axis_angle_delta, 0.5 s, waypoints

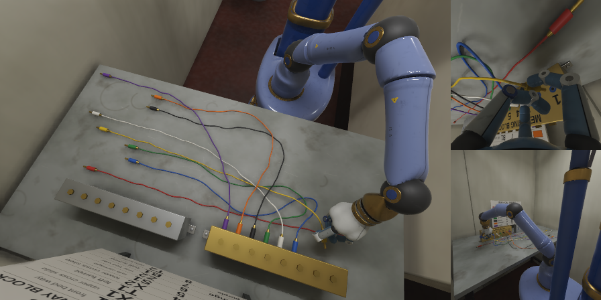R 637 179 53, 37 -17 -91, 91 28 31, 20, tips 0 28 101, 12 4 130, -12 4 130. Base. Camera 706 -96 676, -34 -9 -94, -30 95 2

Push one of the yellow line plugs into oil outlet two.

position: 1.5 -2.6 -0.7; rotation: -0.21 0.00 -0.98 12.2; gripper: 0.5; index: -1.1 -0.1 -0.7; middle: 1.1 -0.1 -0.6
base: 0.0 0.0 0.0
